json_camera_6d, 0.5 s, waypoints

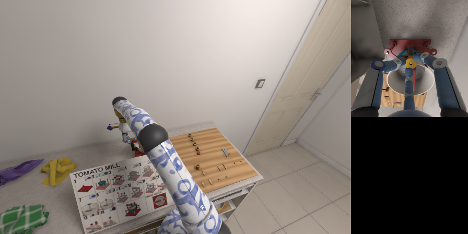R -276 142 729, 0 83 56, 24 -54 80, 19, tips 0 -17 145, 21 5 145, -13 7 145. Base. Camera 1622, 0 -82 -57
{"arm": {"position": [-0.276, 0.142, 0.729], "rotation": [-0.971, -0.135, 0.199, 0.240, -0.545, 0.803], "gripper": 0.019, "thumb": [0.000, -0.017, 0.145], "index": [0.021, 0.005, 0.145], "middle": [-0.013, 0.007, 0.145]}, "base": [0.000, 0.000, 0.000]}

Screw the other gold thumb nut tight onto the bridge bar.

{"arm": {"position": [-0.279, 0.140, 0.731], "rotation": [-0.924, -0.214, 0.317, 0.383, -0.517, 0.766], "gripper": 0.004, "thumb": [0.001, 0.004, 0.133], "index": [-0.017, -0.003, 0.121], "middle": [0.013, -0.003, 0.127]}, "base": [0.000, 0.000, 0.000]}
